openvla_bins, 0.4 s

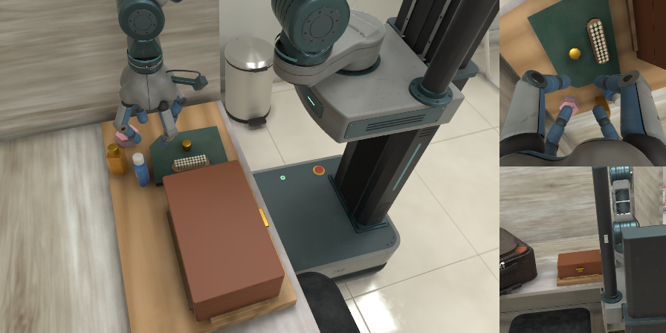R -201 -80 803, -11 63 77, -75 45 -48, 60, tips 0 -40 157, 39 0 157, 0 39 158, -40 0 157. Base. Camera 698, 5 -63 -78

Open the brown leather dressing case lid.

184 148 86 128 106 118 190 128 104 128 153 128 128 128 153 128 103 128 128 128 128 128
